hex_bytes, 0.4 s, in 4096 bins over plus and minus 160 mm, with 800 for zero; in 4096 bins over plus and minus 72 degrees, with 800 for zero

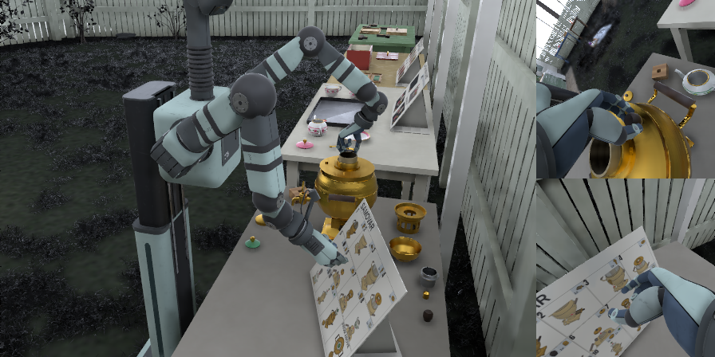R 173 680 980, 54 58 61, 51 35 -79, 20, tips 12 17 104, 13 62 105, 5 37 62, -8 33 56. L 278 637 1509, 12 99 -5, 93 -13 -35, 17, tips 17 -24 104, 21 -55 105, 4 -53 104, -8 -35 48. Base. Camera 1611, 0 44 90, 100 0 0

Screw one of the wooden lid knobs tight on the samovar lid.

8027FE804800800800C108008008008008008008008008008008008007F47DC7FB7F7817737F527D98588348057CA8168017E580D7FF7F07F1800800800
